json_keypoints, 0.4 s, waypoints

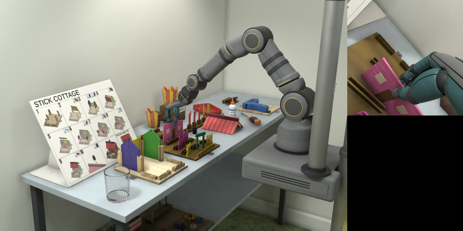R 583 -7 74, 0 -1 -100, 100 2 0, 0, tips 13 32 105, 18 46 105, 3 43 106. Base. Camera -380 1413 653, 53 -79 -30, -83 -56 0
{"arm": {"points": [583.4, -5.9, 194.3, 573.2, -6.8, 74.3, 593.2, -6.5, 74.3], "thumb": [13.1, 32.3, 104.9], "index": [18.0, 46.5, 105.5], "middle": [2.7, 42.9, 105.8]}, "base": [0.0, 0.0, 0.000]}

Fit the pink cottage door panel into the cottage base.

{"arm": {"points": [579.7, 2.0, 265.8, 569.9, 2.6, 145.8, 589.9, 2.8, 145.8], "thumb": [13.0, 38.4, 102.9], "index": [17.8, 43.3, 104.4], "middle": [3.1, 39.8, 104.5]}}
